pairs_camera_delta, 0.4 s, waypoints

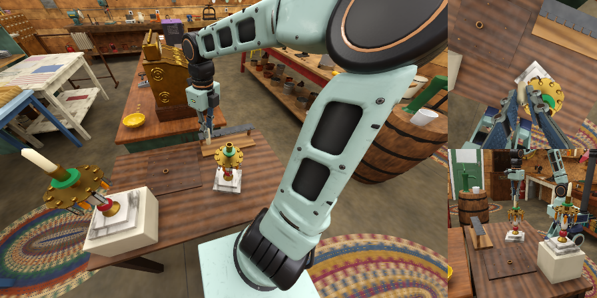R -64 -71 586, -1 67 74, 60 -59 54, 17. Base. Camera 1523, 0 -67 -74

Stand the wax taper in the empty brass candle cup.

position x=+75 y=-10 z=-26 rotation rx=-0.4 ry=+0.3 rz=-0.2 grip=-8
